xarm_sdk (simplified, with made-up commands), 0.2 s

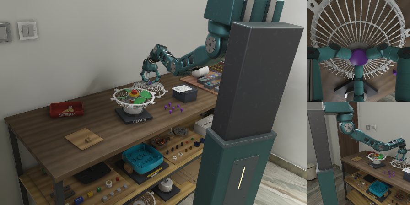R 697 28 910, 0 0 -100, -91 -41 0, 30, tips 0 -24 136, 20 12 136, -19 11 136. Base. Camera -718 627 1530, 82 -37 -44, -38 -92 7
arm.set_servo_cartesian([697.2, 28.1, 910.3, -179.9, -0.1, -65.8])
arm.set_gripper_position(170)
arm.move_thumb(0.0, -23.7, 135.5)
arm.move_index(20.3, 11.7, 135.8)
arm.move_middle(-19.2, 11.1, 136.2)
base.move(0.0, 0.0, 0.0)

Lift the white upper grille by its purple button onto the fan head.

arm.set_servo_cartesian([697.2, 28.1, 932.2, -179.9, -0.1, -65.8])
arm.set_gripper_position(85)
arm.move_thumb(0.0, -16.8, 131.5)
arm.move_index(8.3, 4.7, 128.8)
arm.move_middle(-7.2, 4.1, 128.2)
base.move(0.3, 0.0, 0.0)
